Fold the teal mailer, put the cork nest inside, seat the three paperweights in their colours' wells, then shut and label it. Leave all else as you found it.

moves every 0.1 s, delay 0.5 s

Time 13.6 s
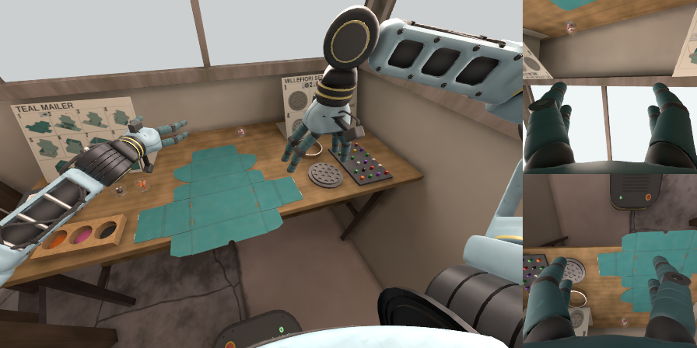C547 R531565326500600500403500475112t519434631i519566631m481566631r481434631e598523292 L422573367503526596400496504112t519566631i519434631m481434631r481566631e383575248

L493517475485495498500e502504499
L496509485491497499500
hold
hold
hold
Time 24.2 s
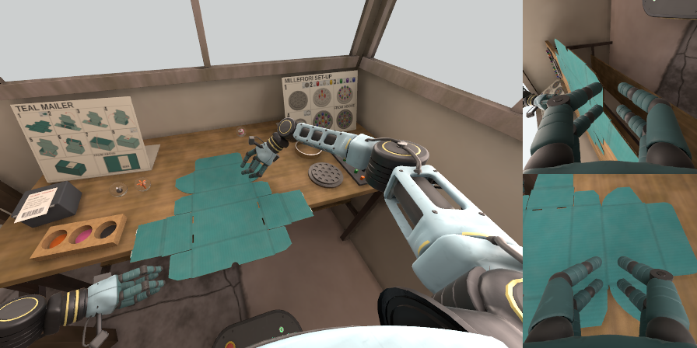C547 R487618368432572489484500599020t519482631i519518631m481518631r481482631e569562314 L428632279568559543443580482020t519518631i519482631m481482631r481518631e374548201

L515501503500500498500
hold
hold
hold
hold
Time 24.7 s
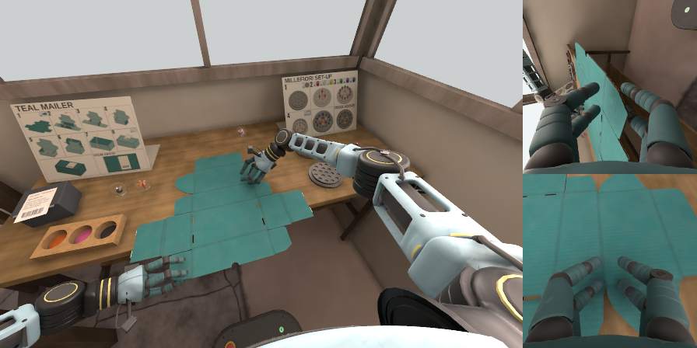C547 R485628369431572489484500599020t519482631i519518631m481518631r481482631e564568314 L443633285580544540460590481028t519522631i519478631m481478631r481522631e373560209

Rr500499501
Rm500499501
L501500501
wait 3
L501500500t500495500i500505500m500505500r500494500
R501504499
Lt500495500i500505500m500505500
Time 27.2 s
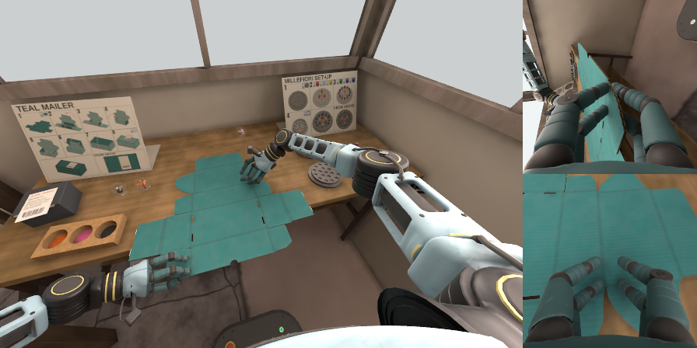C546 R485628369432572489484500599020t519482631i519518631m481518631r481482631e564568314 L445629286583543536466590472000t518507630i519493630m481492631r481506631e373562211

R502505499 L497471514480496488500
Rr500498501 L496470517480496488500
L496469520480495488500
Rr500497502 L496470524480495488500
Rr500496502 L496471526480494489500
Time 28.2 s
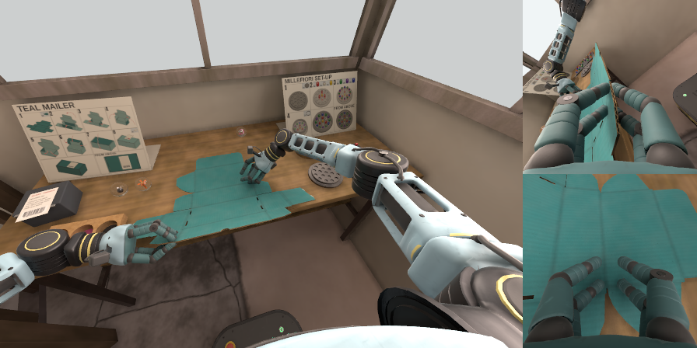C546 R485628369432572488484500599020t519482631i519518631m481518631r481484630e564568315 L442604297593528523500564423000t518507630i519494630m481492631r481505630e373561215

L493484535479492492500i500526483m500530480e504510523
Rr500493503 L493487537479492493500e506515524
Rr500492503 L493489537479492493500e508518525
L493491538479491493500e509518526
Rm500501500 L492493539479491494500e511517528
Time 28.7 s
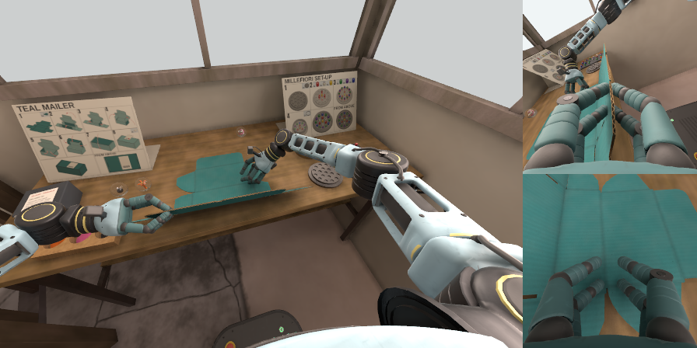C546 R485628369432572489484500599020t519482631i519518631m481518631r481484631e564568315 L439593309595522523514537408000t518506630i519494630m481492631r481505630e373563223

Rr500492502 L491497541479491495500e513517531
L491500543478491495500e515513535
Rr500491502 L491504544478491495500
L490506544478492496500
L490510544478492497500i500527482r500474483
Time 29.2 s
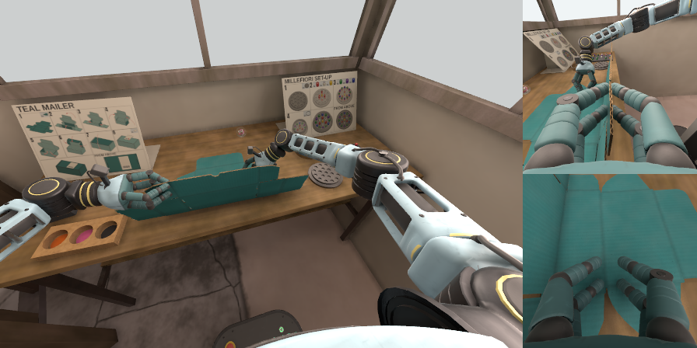C546 R485628369432572489484500599020t519482631i519518631m481517631r481483631e564568314 L435588324594521527526505404000t518506630i519493630m481492631r481505630e375568233

Rr500491502 L490512541479492498500
Rm500502501 L493510529485494499500
L497506513491496500500
L502501492491497499500
Rr500491503 L506497476486498498500e488504479
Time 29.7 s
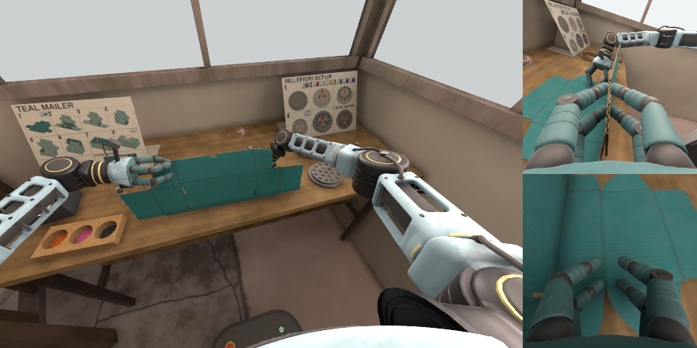C547 R485628369432572489484500599020t519482631i519518631m481517631r481483631e564568314 L431588342593523529535472411000t518506630i519493630m481492631r481505630e382573247

Rm500503501 L509498465482498496500e483503472
L510503461479499495500t500483491m500530479r500475485e484501472
Rm500503501r500490502 L510510461479500495500
Rm500503501 L511515462479501495500
R501504499m500504501 L510521464480501495500
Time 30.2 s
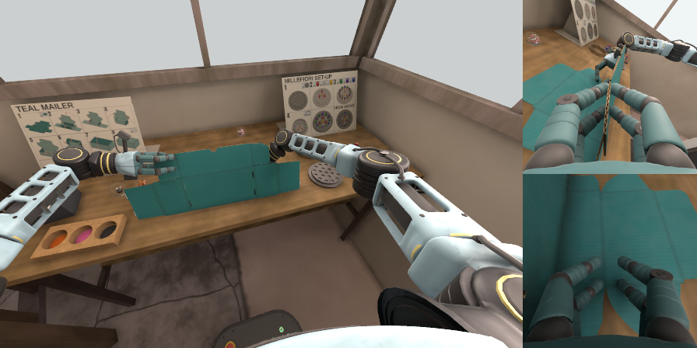C547 R485628369431572489484500599020t519482631i519518631m481517631r481482631e564568314 L429590349591527530540454421000t518506629i519493630m481492631r481504630e387571258

L510525466480500495500m500531478
L510529469481500495500
L509529472483500495500
L507521481488501497500
Rm500505501 L505512489495500499500
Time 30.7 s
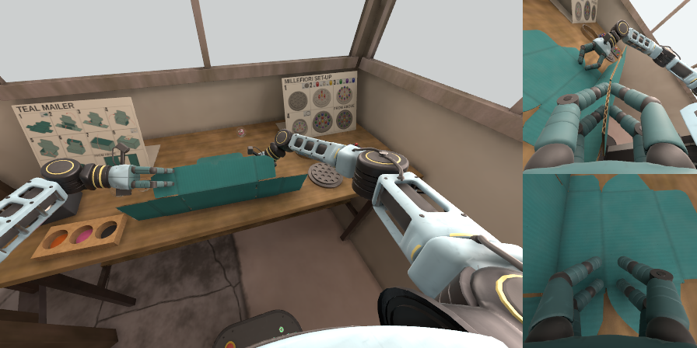C546 R485628369432572489484500599020t519482631i519518631m481517631r481483631e564568314 L433592334593529523537431438000t518506629i519493630m481492631r481504630e381572246

Rr500490503 L504502494504500501500
L504496495512500503500
L504493494517500505500
L504492493519500505500
Rm500504501 L503493493520500505500
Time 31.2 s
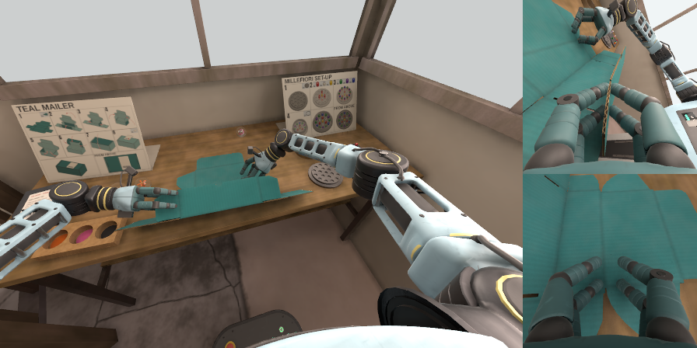C546 R485628369432572489484500599020t519482631i519518631m481517631r481482631e564568314 L436602323595528516532416456000t518506629i519493630m481492631r481504630e379574239

L503493493520500505500
Rm500503501 L503493493520500506500
L504494493519500505500
Rm500502501 L503496495514500504500
hold
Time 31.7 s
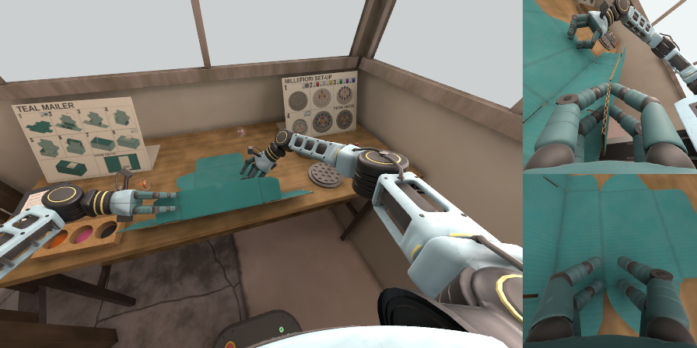C546 R485628369432572489484500599020t519482631i519518631m481519631r481482631e564568314 L437601320593529521536428441000t518506629i519493630m481492631r481504630e377573234

Lt500484491i500528481r500476485
Rm500501501
Rr500491502
Lt500484492m500532477
R503498499t500492500i500508500m500510501r500482501
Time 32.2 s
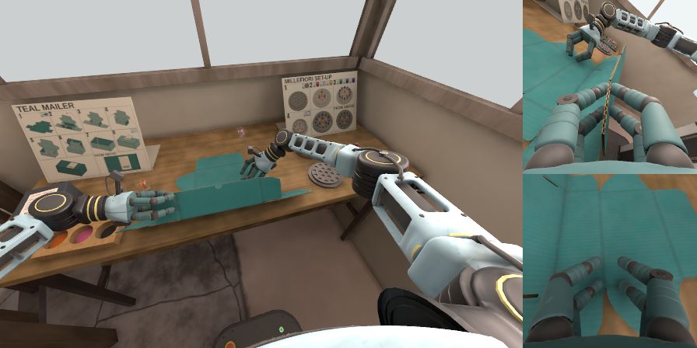C546 R485628369432572489484500599020t519482631i519518631m481519631r481482631e564568314 L437598318591529529540448425000t518506629i519493630m481492631r481504630e375571227

R506485500m500512501r500480501
R518474499500500499500m500512500r500481500
R533465497501500497500m500503499r500497499
R547465495502499494500m500498499r500507499e540474495
R554466494502499492500r500510499e540473492 Le499497502
R556467494501498491500e537474488 L503502494504501501500
R556467493501499491500e534476488 L504506486510501502500
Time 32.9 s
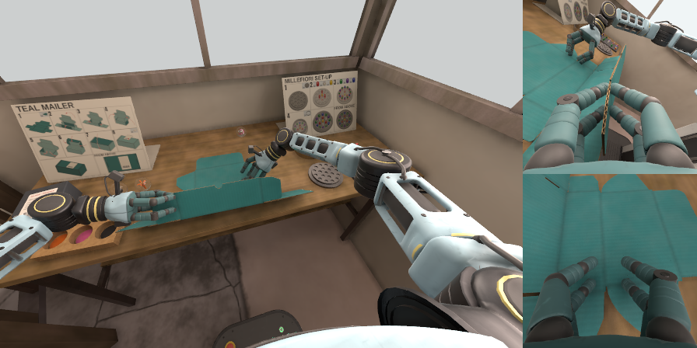C547 R486626369432572489484500599033t519475631i519524631m481527632r481467633e565567314 L437598318591528529540449424000t518506629i519493630m481492631r481505630e375571226

R548471482501498491500m500499500r500502500 L506511478516503503500
R534478462502498489500 L506515475519504503500
R520484444502498487500 L506517475520505503500
R512488434502498485500 L506518476520506503500
R506490432502498485500 L506520477520507504500
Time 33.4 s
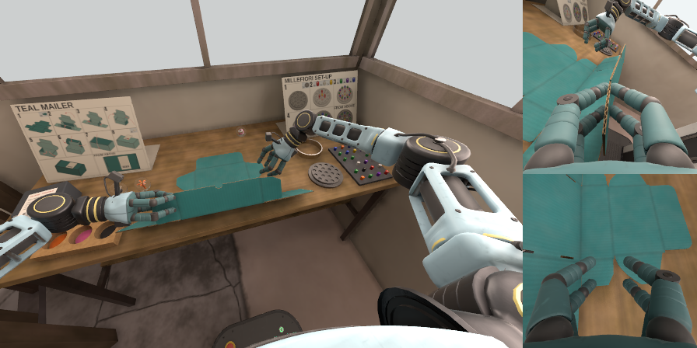C547 R506612367439579490483499599036t519474631i519526631m481527631r481472631e581557311 L438598317591528529540451423000t518506629i519493630m481492631r481505630e375570226

R499491432502498485500e517486485 L506521478520507504500t500485492r500477486
R488493434502498485500 L505522480520507505500
R476496437502498485500 L505524481519507505500
R467498439502498485500 L504525483519507506500
R462498441502498485500 L504526485519507506500
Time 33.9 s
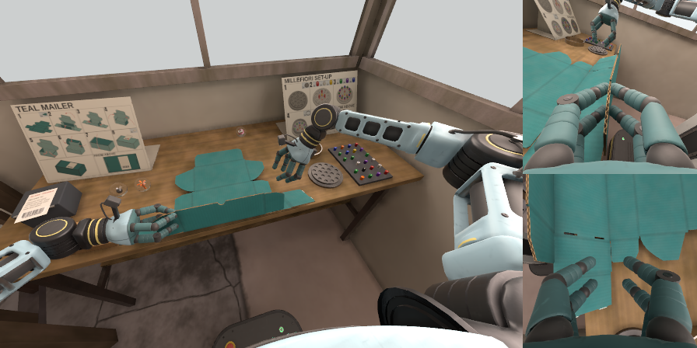C547 R518604349454589493481498598036t519474631i519526631m481526631r481474631e597549302 L440605307592523531536476410000t518506629i519493630m481492631r481505630e374569219

R459501445503498486500e448479529 L503523487516507505500
R456508450503498486500 L503518490513505505500
R455520462503498486500 L502512494508503503500
R457534476503498486500 L501506497504502502500
R467536489502498489500
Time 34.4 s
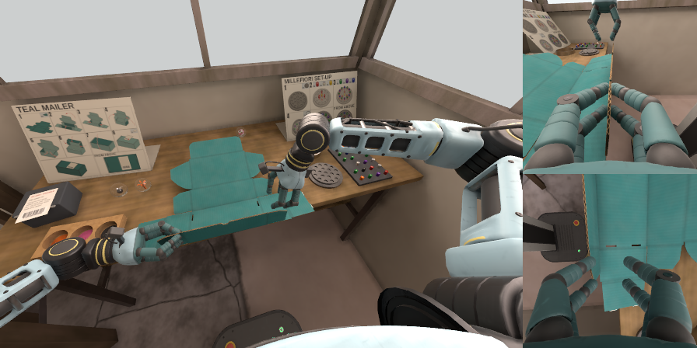C547 R510602322475597496479499598036t519474631i519526631m481526631r481474631e598544301 L442615299594521528527507404000t518506630i519493630m481492631r481505630e374571216

R481525496
hold
hold
Lm500532476r500477487
hold
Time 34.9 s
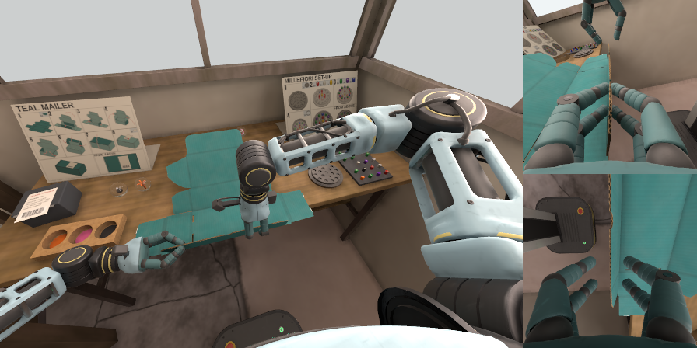C547 R492609306497600500476500597036t519474631i519526631m481526631r481474631e571537313 L443621296594521526521523405000t518506630i519494630m481492630r481505630e376574215

R501500500 L501500499
hold
hold
R502500501
hold
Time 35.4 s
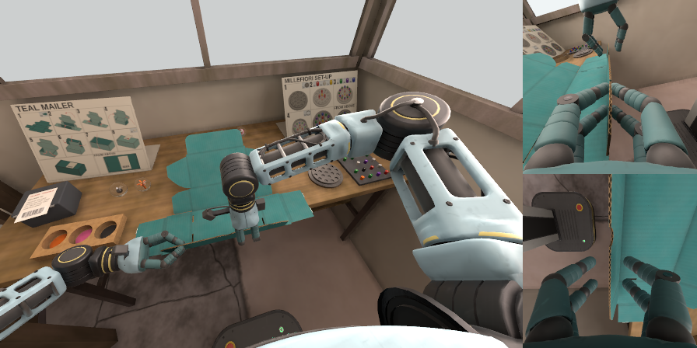C547 R488614306500600500475500597036t519474631i519526631m481526631r481474631e562539315 L443621296594521525520523405000t518506630i519494630m481492630r481505630e376574215

hold
hold
R499509501500501500500t500506500i500495500m500495500r500505500
R498517503500502500500
R498517503m500495500r500505500
Rt500506500i500495500m500495500r500505500
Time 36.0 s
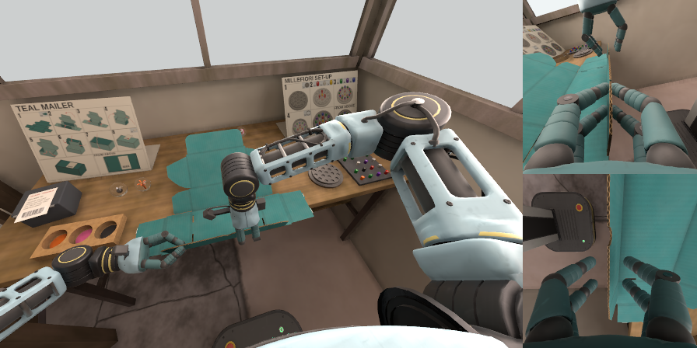C547 R489614306500600500475500597036t519474631i519526631m481526631r481474631e562539315 L443621296594521525520523405000t518507630i519494630m481492630r481505630e376574215

Rt500506500i500495500m500495500r500505500 Lm500532475
Rt500506500m500495500r500505500
Rt500506500i500495500m500495500r500505500
Rt500506500i500495500m500495500r500505500
Rt500506500m500495500r500505500
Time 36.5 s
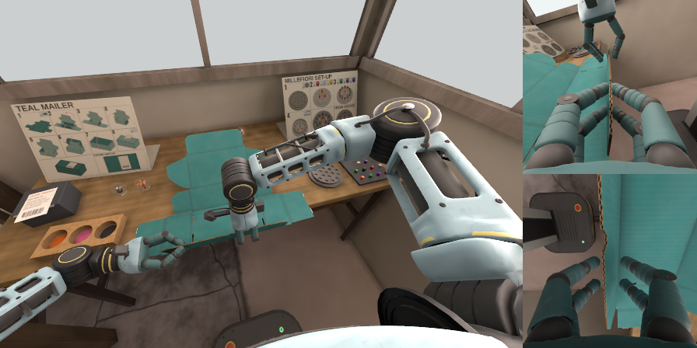C547 R488618307500600500477500597026t519480631i519522631m481522631r481478631e561542316 L443621296594521525520523405000t518507630i519494630m481492630r481505630e376574215

Rt500506500i500495500m500495500r500505500
Rt500506500i500495500m500495500r500505500
R501500500t500500499m500495500r500505500
Ri500495500m500494500r500505500
Ri500495500m500500499r500505500
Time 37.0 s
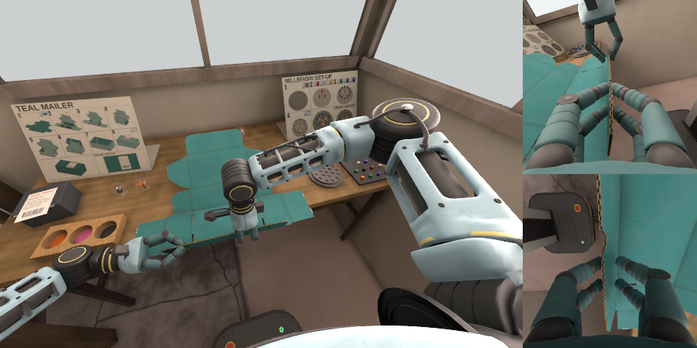C547 R488619307500600500477500597009t519489631i519515631m481515631r481485631e561542316 L443621296594521525520523405000t518507630i519494630m481492630r481505630e376575215

Ri500495500r500504500
Rt500505498i500494497m500492496r500507496
Rt500513494i500482490m500479490r500519489
Rt500519490i500472482m500470483r500528481
Rt500519489i500471480m500470481r500530480 Lt500492497i500515492m500518490r500487494
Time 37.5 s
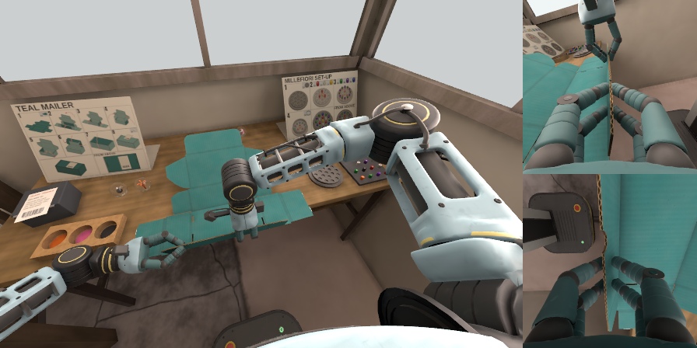C547 R488619307500600500477500597002t519491631i519509631m481509632r481492631e561542316 L443621296594521525520523405000t518507630i519494630m481492630r481505631e376575215

Ri500472481m500471482r500529480 Lt500501500i500501500m500499500r500499500
Ri500473482 Lt500502500i500498500m500498500r500502500
R501500499500500500500 Lt500504500i500496500m500496500r500504500
Lt500511500i500489500m500490500r500514500
Lt500521501i500479500m500480500r500524500
Lt500516501i500483500m500484500r500519500
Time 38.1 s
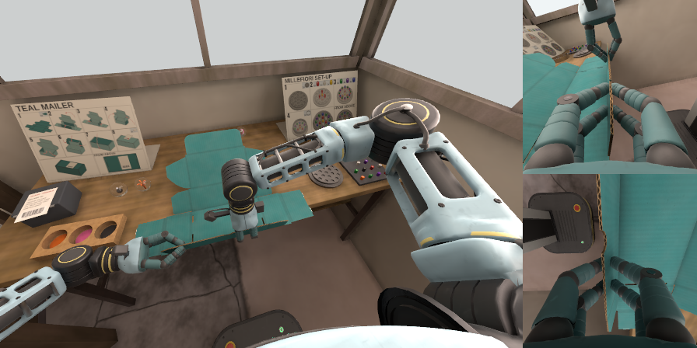C547 R488619307500600500477500597000t519493630i519506630m481506630r481493631e561542316 L443621296594521525520523405000t518507630i519493630m481492630r481506631e376574215

Li500489500m500490500r500511499
Lr500503500
hold
L495502500497499502500
L485505502490498504500
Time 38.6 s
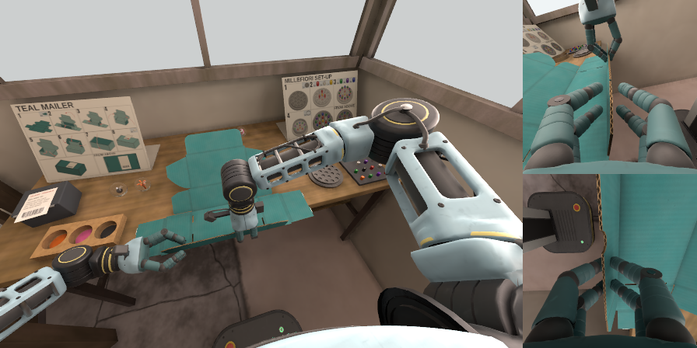C547 R488619307500600500476500597000t519493630i519506630m481506630r481493631e561542316 L443621296594521525520523405027t518523631i519479631m481478631r481522631e376574215

L475509504483497507500
L470511504479497509500
L473508507481498509500
L481502512488500507500
L491496521494503506500
L499493529498506506500
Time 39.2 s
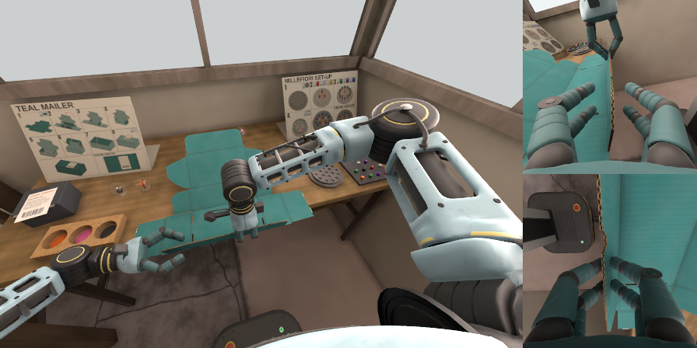C547 R488619307500600500476500597000t519493630i519506630m481506630r481493631e561542316 L441622296594524525521520404039t518528631i519472631m481472631r481528631e376574215

Ri500474483r500529481 L507491534499508507500e508512538
L516490534499509508500
L525491530499510509500
R501500499 L533494523499510509500
L539496514500509509500t501499500
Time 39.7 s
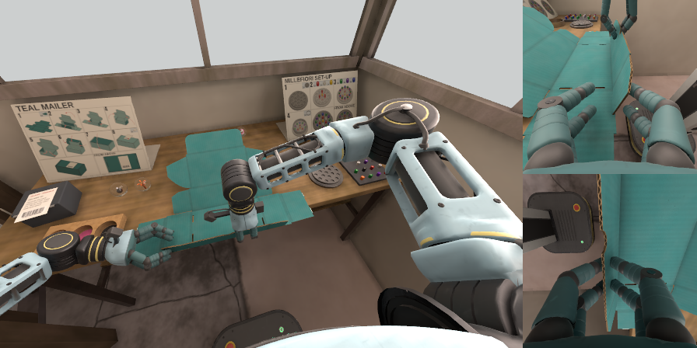C547 R488619307500600501477500597000t519493630i519506630m481506630r481493631e561542316 L431625301590539519521500402040t518528631i519472631m481472631r481528631e375573220

L541499504500509509500
L535500498500508507500
Rt500518490i500473483m500473483r500531479 Lt500499500
L499499499500499500500
L474498501501494495500
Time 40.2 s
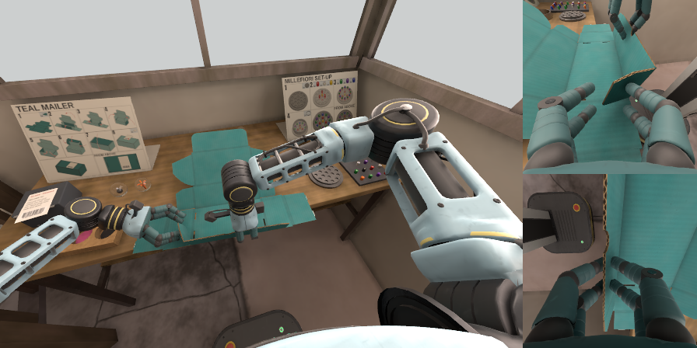C547 R488619307500600500477500597000t519494629i519507630m481505630r481492631e561542316 L437622313587549506507499400040t518529631i519472631m481472631r481528631e380578236

L455499496501490492500t500501500
L446502484501489491500
L450502481507493496500e486488467
L460498491517498504500
L470494505527502512500
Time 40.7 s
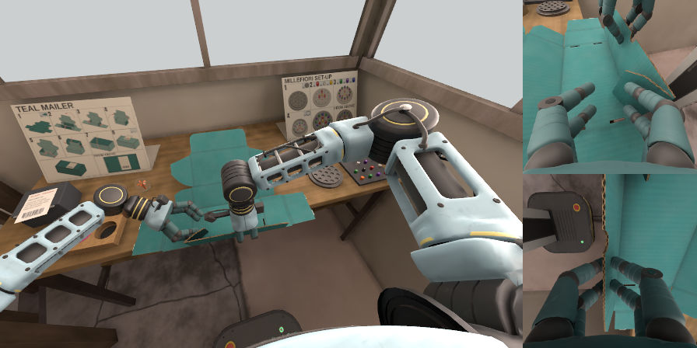C547 R488619307500600500477500597000t519493630i519507630m481505630r481493631e560542316 L448622314583556498498499400038t519527631i519472631m481472631r481528631e382579242

L475492514532504516500
L476491516533504517500
L475491517534504517500
L478492518534505517500
L482494520534505517500
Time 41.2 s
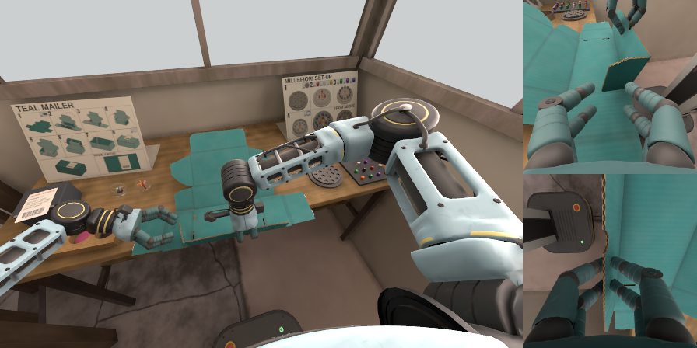C547 R488619307500600500477500597000t519493630i519507630m481505630r481493631e561542316 L429622311586549512509507401039t519528631i519472631m481472631r481528631e377576230

L491498524534504517500
L499502529534504517500e503507502
L506505533534504517500
L509507535534504517500
L509506529528503514500
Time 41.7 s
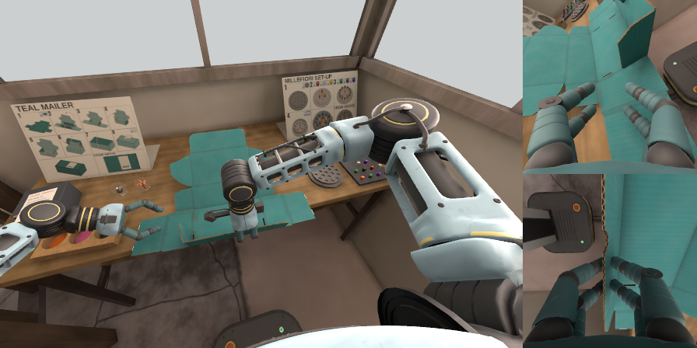C547 R488619307500600500477500597000t519493630i519507630m481505630r481493631e561542316 L417619318575557533496554416039t519528631i519472631m481472631r481528631e375572225

L506504518517501509500
hold
L502500501
hold
hold
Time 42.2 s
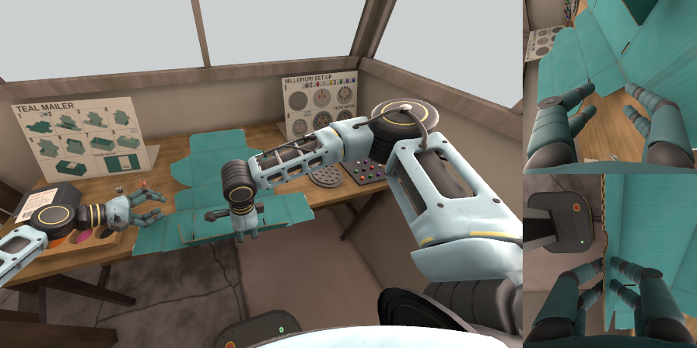C547 R488619307500600500477500597000t519493630i519507630m481505630r481493631e561542316 L416620332565551556474584453039t519528631i519472631m481472631r481528631e377576226

hold
hold
hold
R501499498 L502498499
hold
